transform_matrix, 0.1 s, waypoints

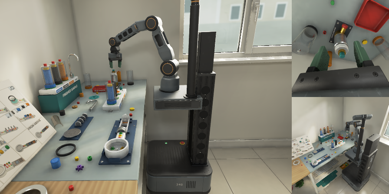R 483 -157 181, 8 -2 -100, 82 56 5, 60. Base. Camera 167 1244 427, 5 -94 -35, -100 -4 -4
matrix: -0.560 0.825 0.081 0.483 0.826 0.563 -0.023 -0.157 -0.065 0.054 -0.996 0.181; gripper: 0.060
base: 0.000 0.000 0.000

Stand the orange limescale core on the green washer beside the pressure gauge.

matrix: -0.164 0.986 0.023 0.500 0.986 0.164 -0.008 -0.279 -0.012 0.021 -1.000 0.162
